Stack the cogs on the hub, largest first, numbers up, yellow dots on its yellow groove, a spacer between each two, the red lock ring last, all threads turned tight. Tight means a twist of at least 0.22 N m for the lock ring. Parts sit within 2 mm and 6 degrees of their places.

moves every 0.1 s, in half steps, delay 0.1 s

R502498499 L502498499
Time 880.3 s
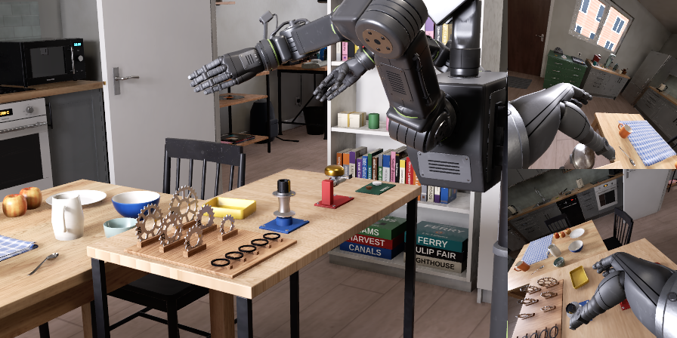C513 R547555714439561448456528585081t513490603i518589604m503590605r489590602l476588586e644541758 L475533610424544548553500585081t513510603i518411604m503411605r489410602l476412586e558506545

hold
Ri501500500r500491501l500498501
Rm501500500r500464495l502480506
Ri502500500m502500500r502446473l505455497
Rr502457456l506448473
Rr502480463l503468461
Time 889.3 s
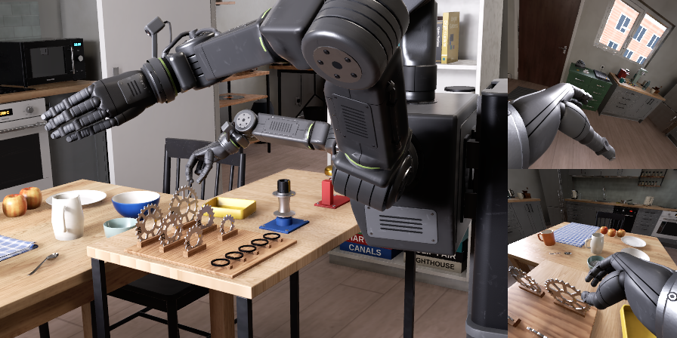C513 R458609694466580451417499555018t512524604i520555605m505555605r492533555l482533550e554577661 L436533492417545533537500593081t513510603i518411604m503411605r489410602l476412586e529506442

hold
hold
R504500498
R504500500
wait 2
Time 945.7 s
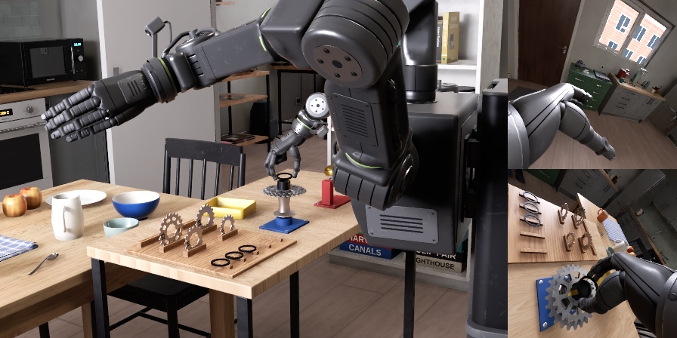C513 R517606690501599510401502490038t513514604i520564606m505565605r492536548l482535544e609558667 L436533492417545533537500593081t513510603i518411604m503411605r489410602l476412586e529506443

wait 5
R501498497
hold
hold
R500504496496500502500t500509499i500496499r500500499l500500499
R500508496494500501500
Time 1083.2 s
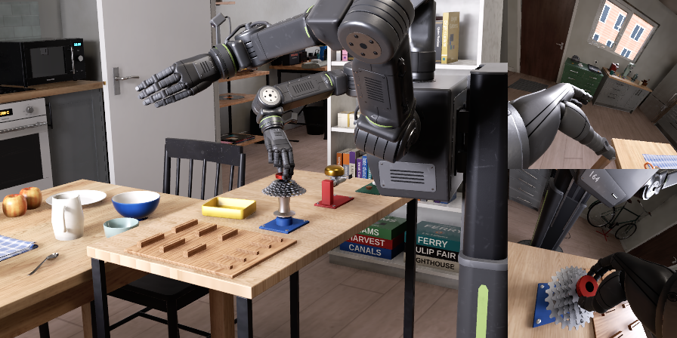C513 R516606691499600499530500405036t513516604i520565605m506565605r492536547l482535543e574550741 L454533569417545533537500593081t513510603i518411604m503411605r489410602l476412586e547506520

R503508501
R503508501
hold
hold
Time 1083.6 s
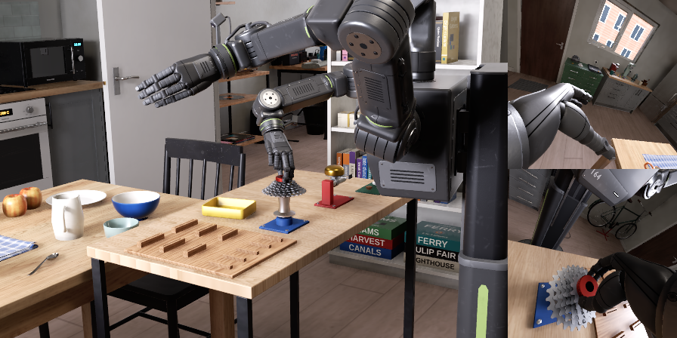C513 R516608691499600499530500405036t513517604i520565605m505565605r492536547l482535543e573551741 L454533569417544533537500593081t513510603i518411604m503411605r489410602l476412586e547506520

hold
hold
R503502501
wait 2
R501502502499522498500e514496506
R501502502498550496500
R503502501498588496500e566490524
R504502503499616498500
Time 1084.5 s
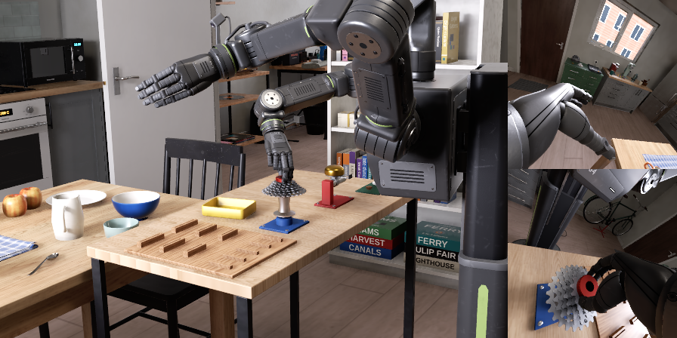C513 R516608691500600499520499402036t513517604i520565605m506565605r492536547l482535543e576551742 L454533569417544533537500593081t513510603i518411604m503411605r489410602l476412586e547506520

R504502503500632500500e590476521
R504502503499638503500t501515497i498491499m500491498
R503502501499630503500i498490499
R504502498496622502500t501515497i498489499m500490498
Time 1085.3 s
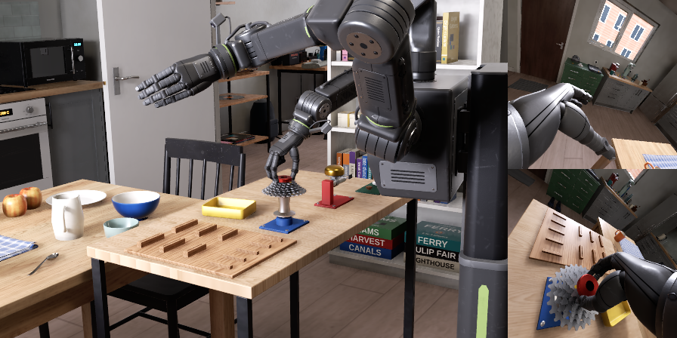C513 R517608691501600500405501467035t513517604i520565606m506565605r492536547l482535543e594543745 L454533569417545533537500593081t513510603i518411604m503411605r489410602l476412586e547506520

R500502500500640504500t500514497e383476461
R499502498501642502500t500513497m500493499e356426430
R499502498503640501500i499492499e347372385
R500500500504640500500i499493499e359358352
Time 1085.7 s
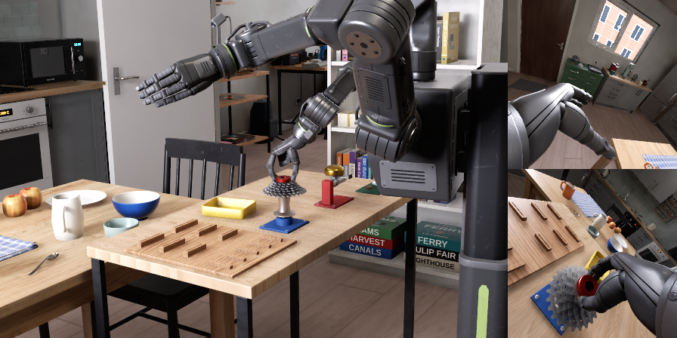C513 R516608690500600499416500554036t513516604i520564606m506564605r492536547l482535543e571534736 L455533569417544533537500593081t513510603i518411604m503411605r489410602l476412586e547506520

R502502504504642500500e383370338
R502502504504644498500e410398337
R502500504502634499500t502509499i499496500m500496500e433430357
R501500502502612499500t500502500i500499500m500499500e453460391
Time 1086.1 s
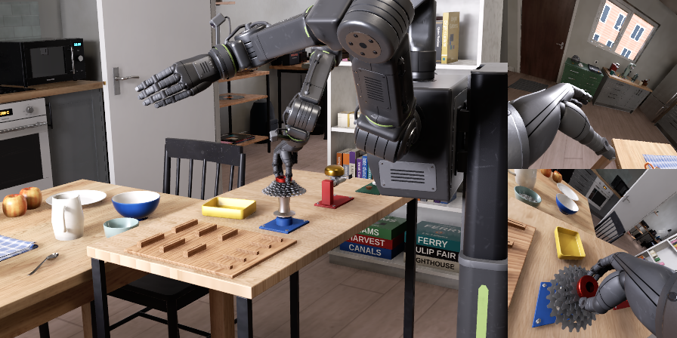C513 R516608690500600501483499599036t512516604i520564605m506564605r492536547l482535543e554515710 L454534568417544533537500593081t513510603i518411604m503411605r489410602l476412586e547506520

R503500501503582501500t500499500i500501500m500501500e469480426
R503502501501548502500t500499500i500502500m500502500
R503500501500512500500t501499500i500502500m500502500
R503500501500476500500t501498500i500503500m500503500
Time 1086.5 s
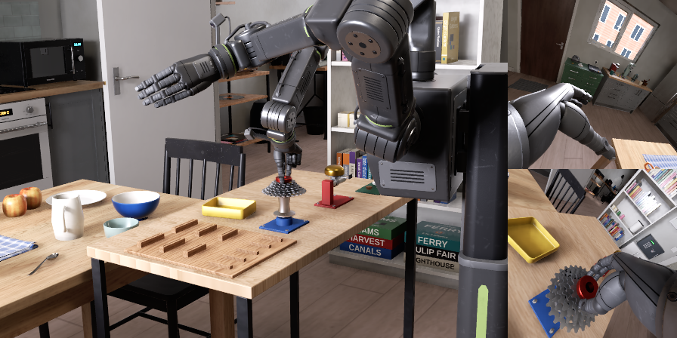C513 R516608690500600501527499596039t511513604i520565606m506566605r492536547l482535543e550512701 L454533569417545533537500593081t513510603i518411604m503411605r489410602l476412586e547506520

R504498503500440500500t501494500i500506500m500506500r500499502l500500501
R504498503501406502500t501494500i500506500r500499503l501498503
R504496503500380500500t501496500i500503500m499504500r500498506l500498504
R504498500500366500500m499500500r500500504l500499502e563500583
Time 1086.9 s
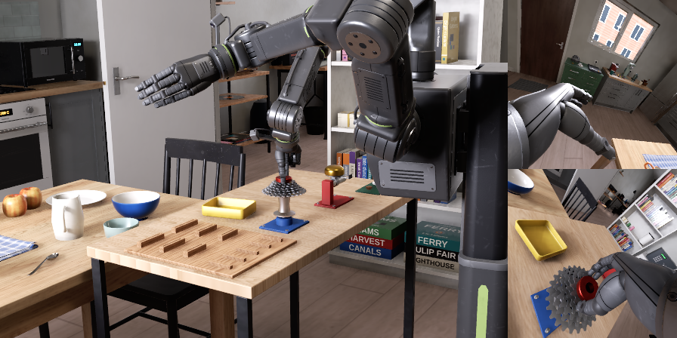C513 R516608691500600502491498600051t512508604i520571606m506572605r492535549l482534545e555509704 L454533569417545533537500593081t513510603i518411604m503411605r489410602l476412586e547506520

R506498499500360500500i500499500r500500502l500500501e583542635
R504500500498360501500r500500502l501500501e606586671
R504500503498360501500e629614672
R503500505499362503500t500501500l500500501e642628650
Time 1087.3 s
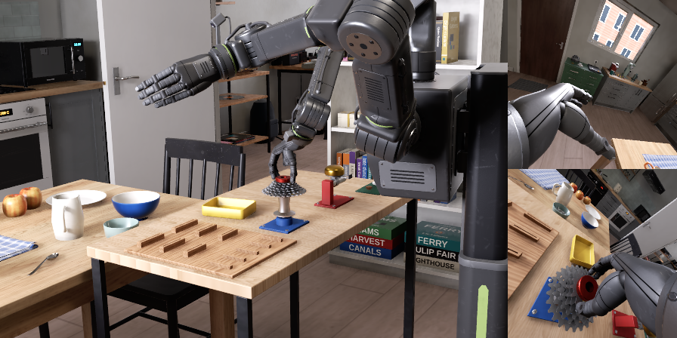C513 R516608690500600501427500569051t513507604i520571606m505571605r492535552l482533547e566514721 L454533568417544533537500593081t513510603i518411604m503411605r489410602l476412586e547506520

R505500504499364503500r500500502l500500501e639622613
R503498505499370503500l500500501e614596574
R502498504498376501500l500500501
R498498505497386504500l500500502e540530517
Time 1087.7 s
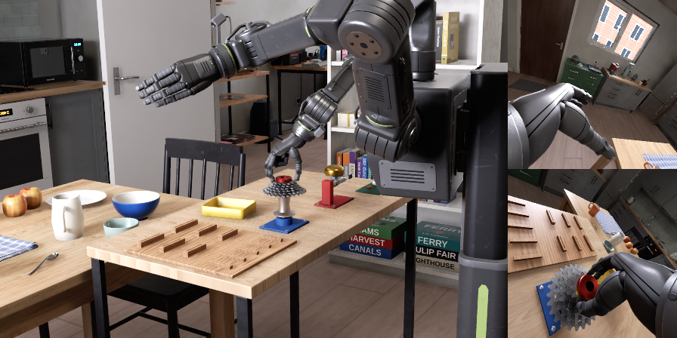C513 R517608691501600501401501485051t513508604i520571606m505572605r492534555l482533548e591535743 L455533569417544533537500593081t513510603i518411604m503411605r489410602l476412586e547506520

R497498504497394504500m500498500e519544515
R497498504496396502500m500497500e499570516
R499498503498384501500m500499500
R500498500496370502500
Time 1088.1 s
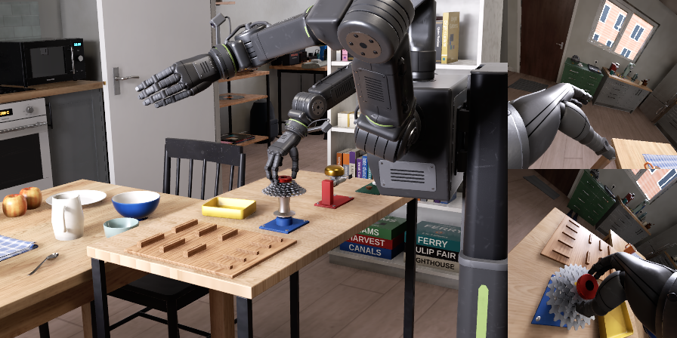C513 R516608691500600501430501429050t513508604i520571606m505572605r492534555l482533550e592544745 L454533569417545533537500593081t513510603i518411604m503411605r489410602l476412586e547506520

R501498497496360502500m501498500
R500498496496366500500m501497500e404520475
R500496496497386499500
R500496496498416501500e429492471
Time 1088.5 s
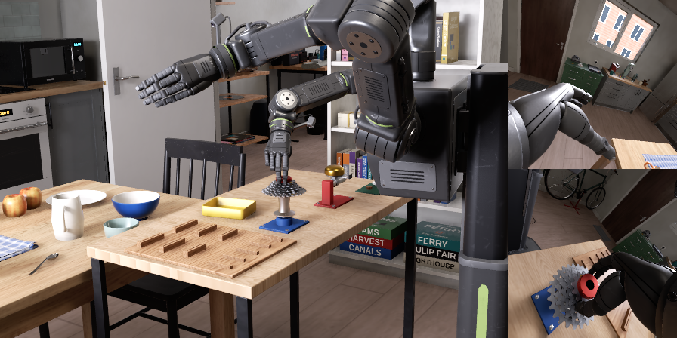C513 R516608692500600499501499400050t513508604i520571606m506570605r492534555l482533550e578549742 L454533569417545533537500593081t513510603i518411604m503411605r489410602l476412586e547506520

R502498499500450500500m500501500
hold
hold
R503500501
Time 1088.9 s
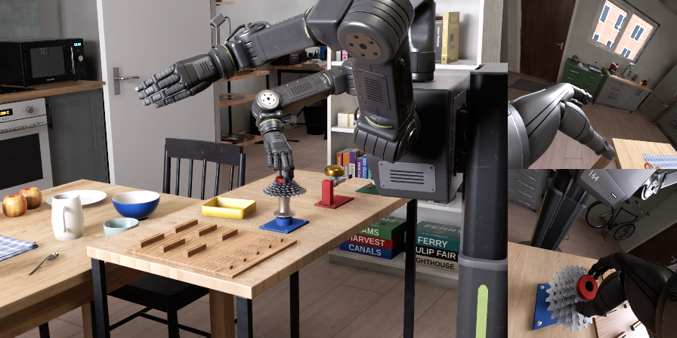C513 R516608691501600498531498405050t513508604i520571606m506571605r492534555l482533550e572548740 L454533569417545533537500593081t513510603i518411604m503411605r489410602l476412586e547506520

hold
Rt500501500
R504500498t500507500i500497500m499497500l500500499
Rt500504500l501500500
Rt500505500i500495500m500495500
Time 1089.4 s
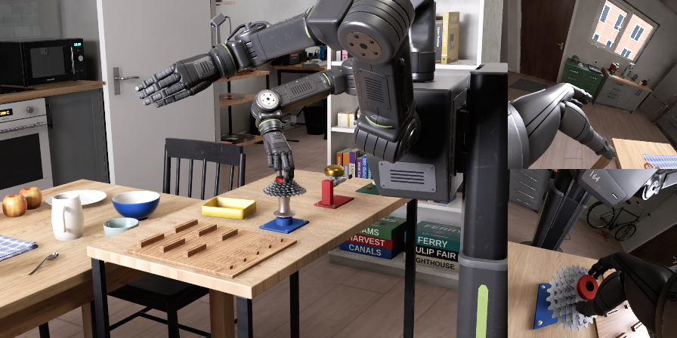C513 R516608691501600498531498405048t513510604i520570606m506570605r492534555l482533550e572548740 L454533569417545533537500593081t513510603i518411604m503411605r489410602l476412586e547506520

Rt500504500i500495500m500495500
Ri500495500m500495500
Rt500505499m500497499
Rt501516497i499492499m500492498r500500498l500500498
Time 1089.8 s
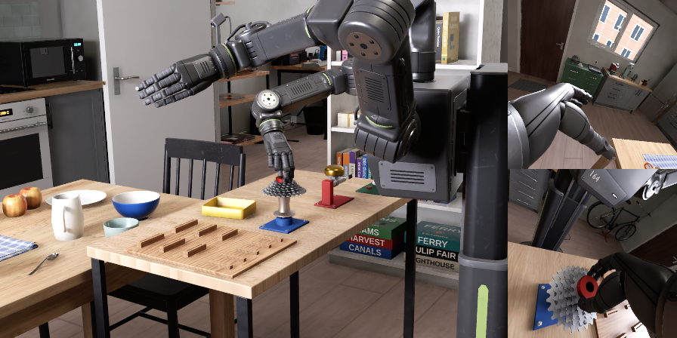C513 R516608691501600498531498405036t513517604i520565606m505565605r492534554l483533549e572548740 L454533569417544533537500593081t513510603i518411604m503411605r489410602l476412586e547506520

Rt502525493i498487497m500488496
Rt502522494i498488497m500489497r500500497l500500498
R503500501500508500500i499487498m500487497l500500498
R503498501500528500500t501518496i499488498m500489498r500500498
R503498501501556502500t501516496i499490498m500490498r500500498l501500498
R503500501501592502500t501513497i498492498m500491498r500500498e572492526
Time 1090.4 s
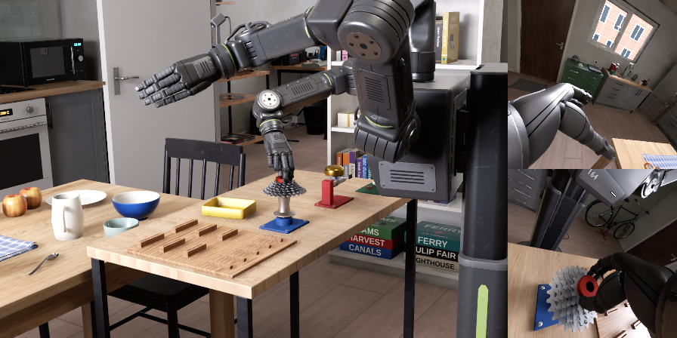C513 R516608691501600498526498403035t512517604i521564606m505565605r492534552l482533547e574549741 L454533569417545533537500593081t513510603i518411604m503411605r489410602l476412586e547506520

R503500501500618500500t501510498i499493499m500493498r500500498l500500498
R504500503500634500500t501508499i499494500m500494499r500500498l500500498e589468520
R504500503500636500500r499500498
R503500501498628501500t501509499i498492499m499492499l500501499
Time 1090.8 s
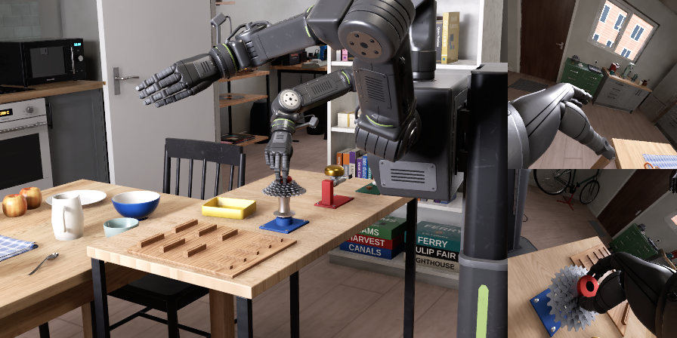C513 R516608691500600500456500410036t513517604i521565606m506566605r492534549l482533544e590544745 L455533569417544533537500593081t513510603i518411604m503411605r489410602l476412586e547506520

R504500498498616501500i498491498m499491498r500501498e536484504
R505502497498614501500m500492498r500501499l500501499e517524507
R504500500501622502500r500501499l500501499
R503500501500632504500
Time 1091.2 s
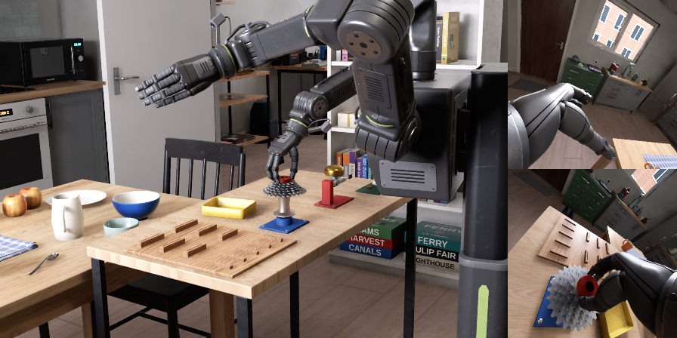C513 R517608691501600500408501460036t512517604i520565605m505565605r492535548l482534543e594544746 L454534569417545533537500593081t513510603i518411604m503411605r489410602l476412586e547506520

R501500502500638504500t502512498i499491499m500491499r500501499e416500480
R500500500500642504500m499491498e379454457
R501500497501642502500t501513497e351408419
R502500499503642501500t500512497e347362376
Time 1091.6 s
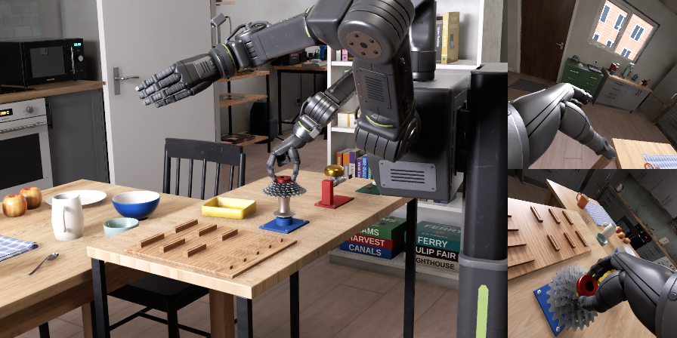C513 R517608690500600499404500530035t514517605i521565605m506565605r492536547l482535543e583543743 L455533569417544533537500593081t513510603i518411604m503411605r489410602l476412586e547506520

R501498502504642500500i498492499m500493499e363358348
R502498504505642497500e388378339
R504498503505642497500e414408342
R504498503504628498500t501507499i499497499m500497499e438434361
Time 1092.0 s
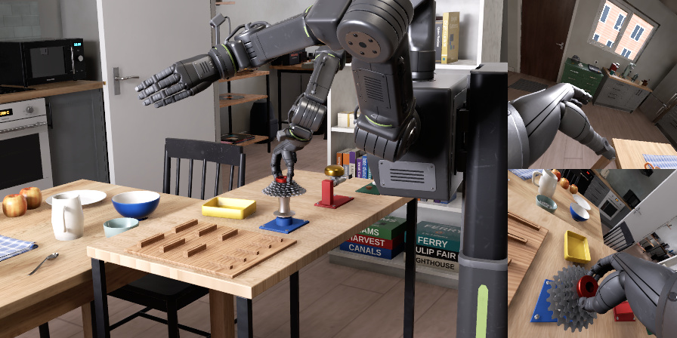C513 R516608690500600500458500591036t512516604i520564605m505564605r492536547l482535543e559521721 L454534568417545533537500593081t513510603i518411604m503411605r489410602l476412586e547506520

R504498503503606501500t499500500i501500500m500500499e459460395
R503498501501574502500t500499500i500501500m500501500
Rt500499500i500502500m500502500
R503498501500502500500t501499500i500502500m500503500
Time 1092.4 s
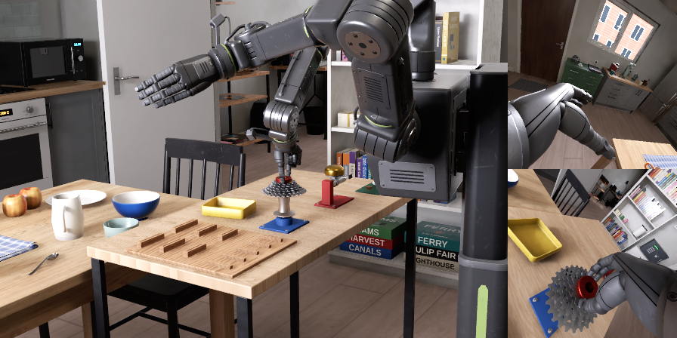C513 R516608690500600501524499597038t511514604i521565605m505565605r492536547l482535543e551512702 L454534568417545533537500593081t513510603i518411604m503411605r489410602l476412586e547506520

R503498501500468500500t501498500i500503500m500503500e508488498
R503498501500432500500t501494500i500505500m500504500r500500502l500500502
R505498502500400500500r500499503l500499502e536482531
R505498502500376500500t500497500r500498506l500498505
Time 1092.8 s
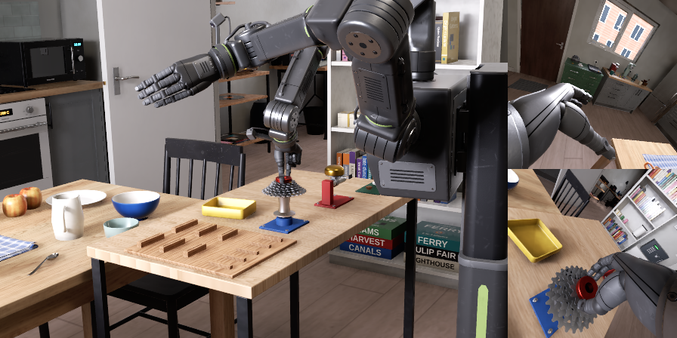C513 R516608691500600502513498599044t512511604i521568605m505568605r492536547l482535543e552511701 L454533569417545533537500593081t513510603i518411604m503411605r489410602l476412586e547506520

R505498502500364500500i499501500l500499503e567502587
R504498500498360501500r500500503e585538630
R504498500498360501500r500500503l501500501e609582664
R505500502498360501500r500500502l501500501e632616669
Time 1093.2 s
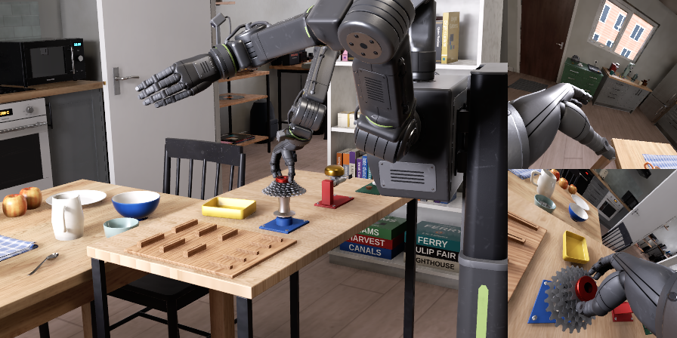C513 R516608690500600501432500573050t512508604i520571605m505570605r492534553l482533547e567514722 L454533568417544533537500593081t513510603i518411604m503411605r489410602l476412586e547506520

R505500504499362503500l500500501e645628646
R505500504499364503500r500500501l500500501e634620607
R503498505499370503500l500500501e606594567
R500498504499376503500l500500501e567554533
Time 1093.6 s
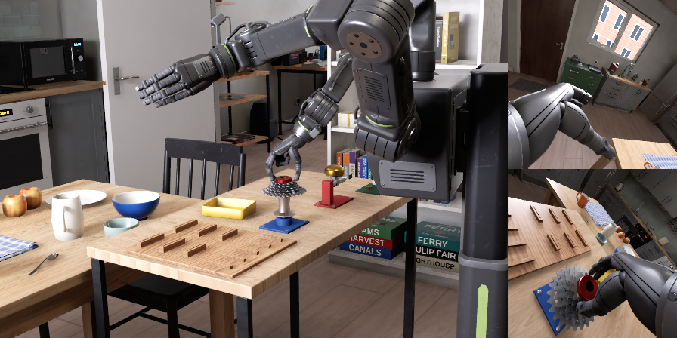C513 R517608690501600500400501500050t512508604i520571605m505570605r492534555l482533548e589534742 L455533569417544533537500593081t513510603i518411604m503411605r489410602l476412586e547506520

R497498504497388504500l500500501e537542519
R495496503497396504500e515552517
R497498504496394502500
R499498503498382501500
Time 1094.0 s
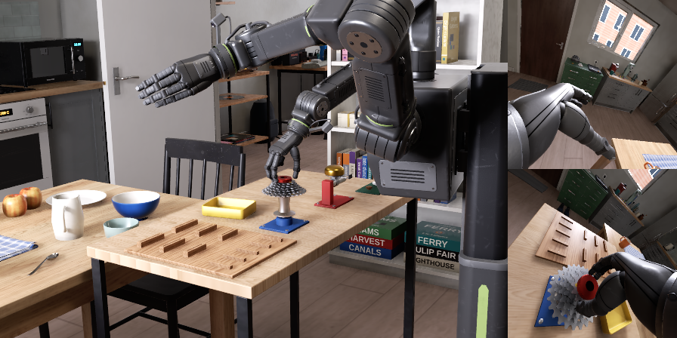C513 R517608691500600500422500438050t512508604i520571605m505570605r492534555l482533549e593542745 L454533569417545533537500593081t513510603i518411604m503411605r489410602l476412586e547506520

R500498500496368502500
R500496496496360502500
R500496496496368500500e406518474
R500498496498392501500
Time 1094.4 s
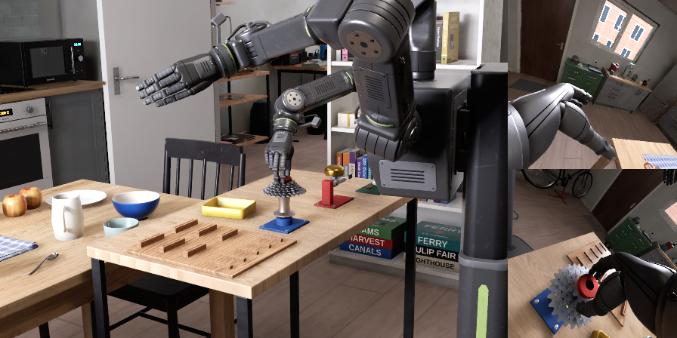C513 R516608692500600499487499401050t512508604i520571605m505570605r492534555l482533550e581549743 L455533569417545533537500593081t513510603i518411604m503411605r489410602l476412586e547506520

R501498497498424501500
R502498499500458500500
R503498501
hold
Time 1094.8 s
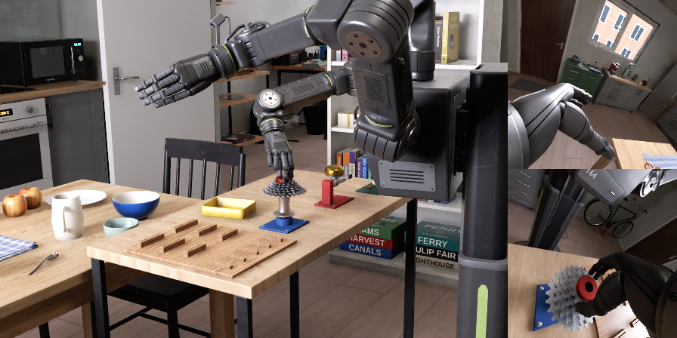C513 R516607691501600498530498405050t512508604i520571605m505570605r492534555l482533550e573549741 L454533569417545533537500593081t513510603i518411604m503411605r489410602l476412586e547506520

hold
hold
R502502499t500502500i500499500
R504504498t501508500i500496500m500497500r500500499
Rt500503500i500498500m500498500r499500500
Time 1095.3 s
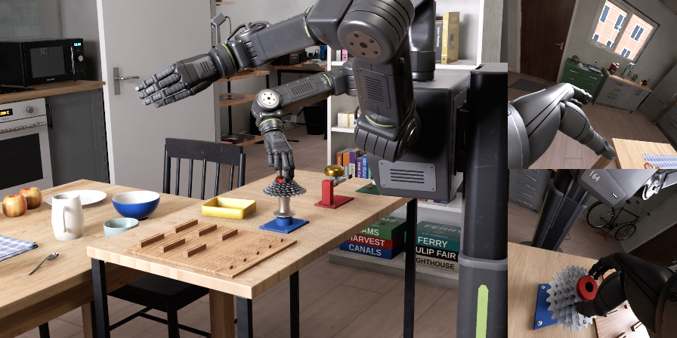C513 R516608691501600498530498405049t512509604i520570605m505570605r492534555l482533550e573550740 L454533569417545533537500593081t513510603i518411604m503411605r489410602l476412586e547506520

Rt500505500i500495500m500495500
Rt500504500i500495500m500495500
Ri500495500m500495500
Rt500505500i500498500m500498500r501500500
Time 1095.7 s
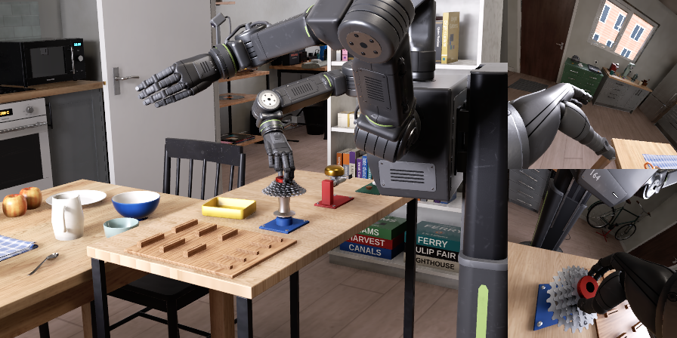C513 R516608691501600498530498405039t513514604i520566605m505566605r491534555l482533550e573550740 L454533569417545533537500593081t513510603i518411604m503411605r489410602l476412586e547506520

Rt501517497i499492499m500492498r501500498l501500499
Rt502528492i499487498m500487496l501500498
R503500501500504500500t502526492i499487497r500500497
R502500499500522500500t502524493i499486497m500486496l501500498e517496507
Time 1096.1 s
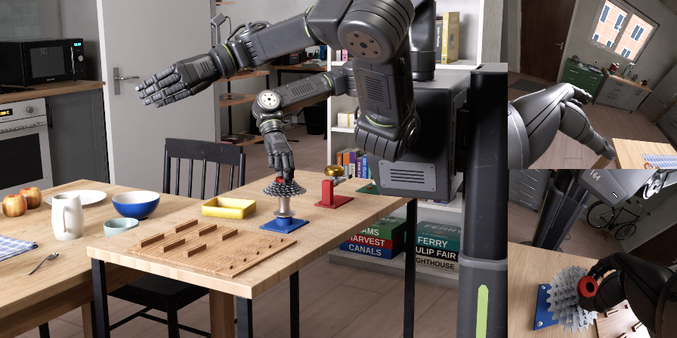C513 R516608691501600499530498405035t513517604i520564605m505565605r492534554l482533548e573550741 L454533569417545533537500593081t513510603i518411604m503411605r489410602l476412586e547506520

R502500499500548500500t501520495i499489498m500488497r500500498l500500498
R503500501500584500500t501517496i499491498m500490498r500500498e566490524
R503500501500614500500t502513497i499493499m500492498r500500498l500500498
R504500503500632500500t502510498i499494499m500494499r500500498e592472522
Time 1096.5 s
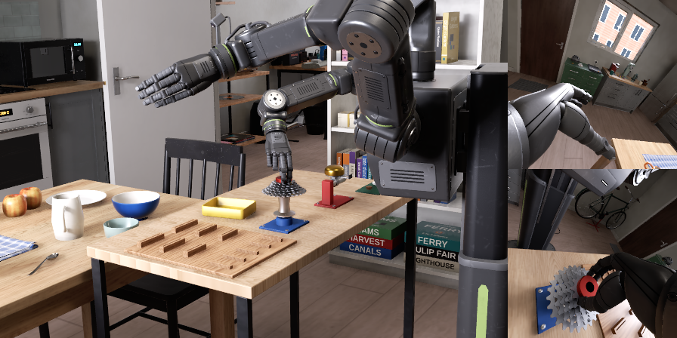C513 R516608691501600499498499400035t512517604i521564605m506565605r492534551l482533546e582548744 L455533569417544533537500593081t513510603i518411604m503411605r489410602l476412586e547506520

R502500504501638502500t502507499i498495500m499494499r500500498l500501498
R503500501499630503500r500501498
R504500500498618501500t501509499i498492499m499492499e539478502
R504502498498614501500t500512498i498491498m500491498l500501499e519516506
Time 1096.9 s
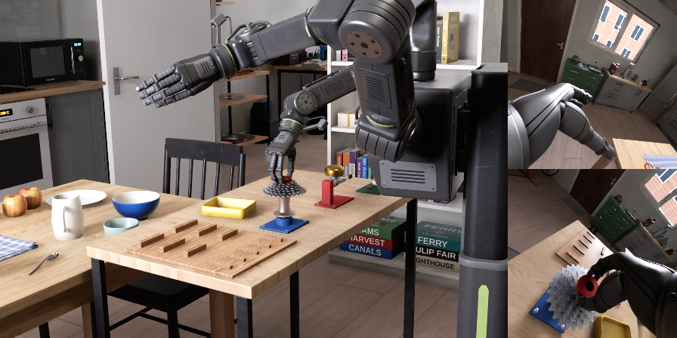C513 R517608691500600501434501425036t514517604i521565606m505566605r492534549l482534544e592543745 L455533568417544533537500593081t513510603i518411604m503411605r489410602l476412586e547506520

R503502501500622500500r499501499
R501500502501634502500t502511498i499492499m500492499l500501499
R501500502502642504500m500492499
R501500502502644504500e381466460
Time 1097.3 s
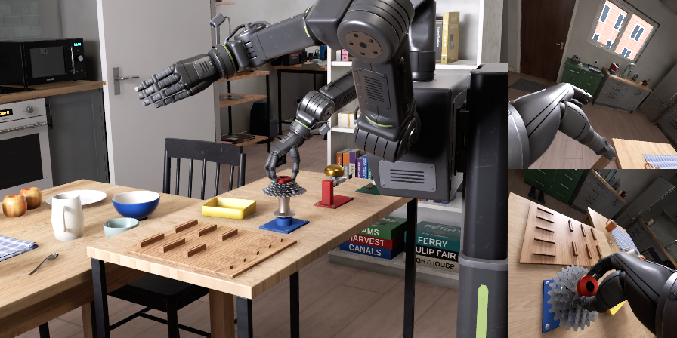C513 R517608690501600500401501486036t513517604i520565605m505566605r491535548l482535543e592545746 L454533569417545533537500593081t513510603i518411604m503411605r489410602l476412586e547506520

R500502500501642502500t501512498r500501499e355412424
R501502502503640501500e348360380
R502500504504642500500e361352349
R503500505506644499500t503511498i499494499m500493499e385376341
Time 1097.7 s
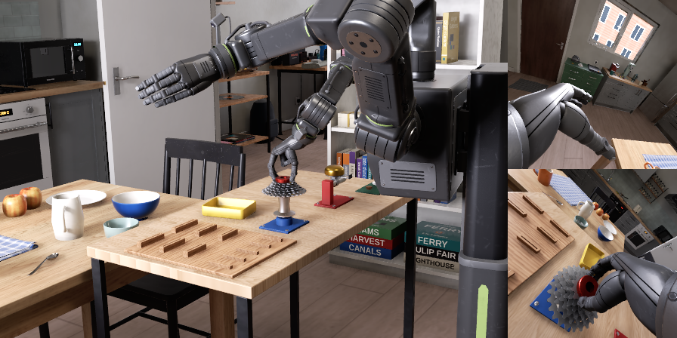C513 R516608690499600499430501571036t512516605i521564605m506565605r491536547l482535543e565527729 L454533569417545533537500593081t513510603i518411604m503411605r489410602l476412586e547506520

R505500504505644497500t502510498m500494499e410408346
R505500504504632498500t501506499i499497499m500497499e434434363
R504500503502608499500t500501500i499500500m499500500e456458392
R503500501503576501500t499500500i500501500m500502500
